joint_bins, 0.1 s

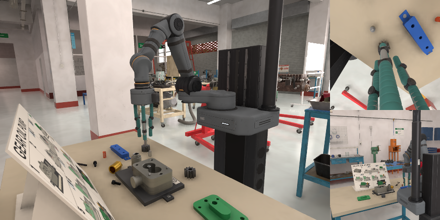R joints 56 -59 14 128 -12 44 -97, 420 -111 875, -1 0 -100, 100 0 -1, 41. Torso joints 687. Base. Camera 815 610 1139, -56 -80 -19, -82 58 -3

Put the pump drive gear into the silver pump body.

128 127 134 131 131 117 132 64 128 128 128 128
